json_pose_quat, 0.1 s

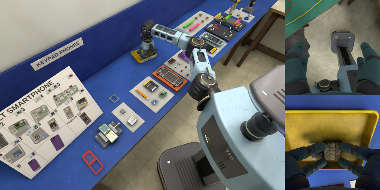R 148 -734 805, -1 0 -100, -96 -29 1, 22, tips 19 -19 109, 19 19 109, -19 19 109, -19 -19 109. L 363 193 1124, 0 0 -100, 0 -100 0, 112, tips 19 66 131, 19 -66 131, -19 -66 131, -19 66 131. Base. Camera 434 82 1600, -17 -53 -83, -96 28 2
{"right": {"position": [0.148, -0.734, 0.805], "rotation": [0.001, 0.804, -0.595, -0.003], "gripper": 0.022, "thumb": [0.019, -0.019, 0.109], "index": [0.019, 0.019, 0.109], "middle": [-0.019, 0.019, 0.109], "ring": [-0.019, -0.019, 0.109]}, "left": {"position": [0.363, 0.193, 1.124], "rotation": [0.000, -1.000, 0.000, 0.001], "gripper": 0.112, "thumb": [0.019, 0.066, 0.131], "index": [0.019, -0.066, 0.131], "middle": [-0.019, -0.066, 0.131], "ring": [-0.019, 0.066, 0.131]}, "base": [0.000, 0.000, 0.000]}

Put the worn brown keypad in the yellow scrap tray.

{"right": {"position": [0.149, -0.734, 0.805], "gripper": 0.007, "thumb": [0.019, -0.014, 0.106], "index": [0.019, 0.011, 0.104], "middle": [-0.019, 0.011, 0.104], "ring": [-0.019, -0.011, 0.104]}}
